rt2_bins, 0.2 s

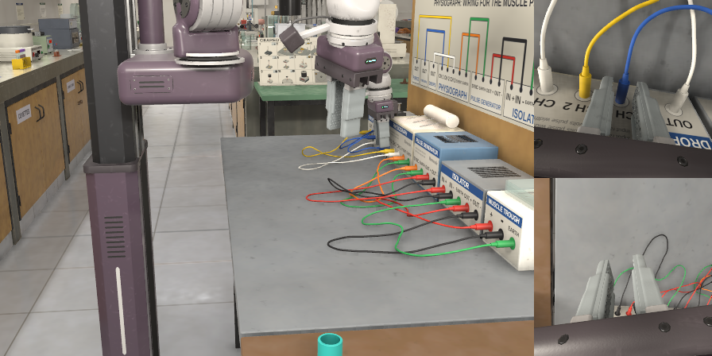R 254 -475 1047, -1 20 -98, -41 89 18, 24. L 543 311 838, 11 -1 -99, 0 100 -1, 24. Base. Camera 63 -1337 1217, 9 96 -28, 100 -9 -1

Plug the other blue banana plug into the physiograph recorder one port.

0 128 128 128 128 128 128 190 112 135 152 124 130 126 190 128 128 128
